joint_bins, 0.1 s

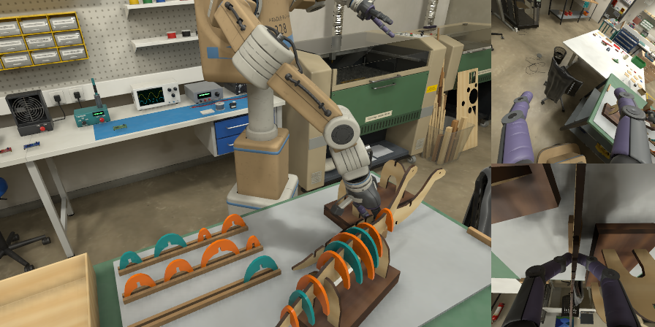R joints 68 58 -112 73 -25 11 -26, 426 -417 79, 30 30 -91, -71 70 0, 0, tips 0 -7 146, 0 10 146. L joints 39 78 -19 142 -60 -21 -123, 425 292 438, 78 -35 -52, -12 -90 43, 126, tips 0 75 146, 0 -74 147. Torso joints 737. Base. Camera 381 -1117 619, -33 81 -49, 94 35 -6

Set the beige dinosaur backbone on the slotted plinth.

128 128 128 128 128 128 128 1 128 128 128 128 129 128 128 128 128 128 128 128 128 255 128 128 128 128 128 128 128 128 128 128
